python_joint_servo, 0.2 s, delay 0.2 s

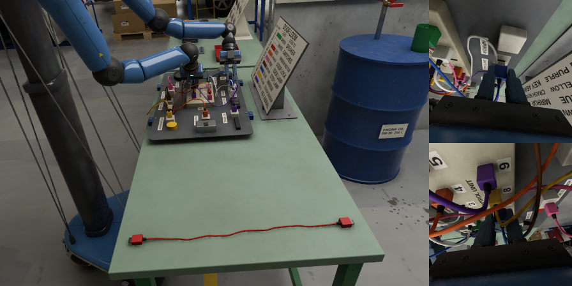R joints -37 11 83 29 -73 -57, 423 167 88, 0 58 -82, -100 0 0, 23. L joints 13 31 52 36 -92 -104, 597 199 90, 0 -60 -80, 100 0 0, 23. Torso joints 830. Base. Camera 478 -1109 634, 2 83 -56, 100 -5 -4
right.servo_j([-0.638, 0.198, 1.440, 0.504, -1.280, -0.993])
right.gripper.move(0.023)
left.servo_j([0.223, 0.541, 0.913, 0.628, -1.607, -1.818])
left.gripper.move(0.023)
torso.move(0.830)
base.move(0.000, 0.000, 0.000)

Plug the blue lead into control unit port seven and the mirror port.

right.servo_j([-0.633, 0.201, 1.436, 0.506, -1.282, -0.998])
right.gripper.move(0.000)
left.servo_j([0.223, 0.541, 0.912, 0.628, -1.607, -1.818])
left.gripper.move(0.000)
